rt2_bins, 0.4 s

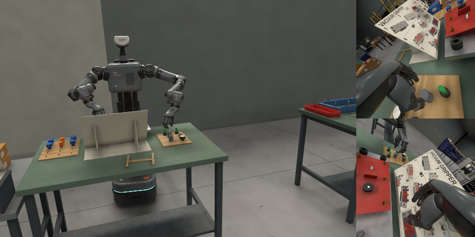R 653 -152 181, 1 1 -100, 51 86 1, 31, tips 17 23 123, 26 71 125, 6 71 124, -13 40 67. L 624 320 95, 1 0 -100, -74 67 -1, 43, tips 17 -17 124, 26 -77 124, 6 -76 124, -13 -41 66. Base. Camera 2417 167 692, -95 12 -29, 13 99 -4

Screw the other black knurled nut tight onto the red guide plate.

0 128 128 128 128 128 128 172 128 128 128 128 128 128 128 128 128 128 128 128 138 177 110 129 128 133 140 128 128 128 128 128 128 128 128 128 128 128 128 128 128 128
